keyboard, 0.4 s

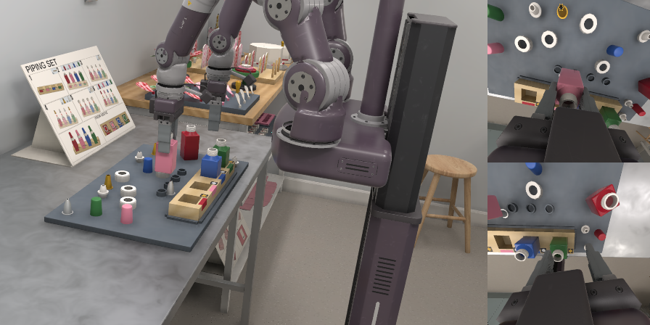R -37 437 1474, 0 100 0, 2 1 100, 62. L -145 457 1314, 0 100 0, 16 0 99, 43. Base. Camera 596, 3 35 94, 100 -10 0

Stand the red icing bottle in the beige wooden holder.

R> a52 f16 w68 q18 L> d71 f4 s28 e3 x4
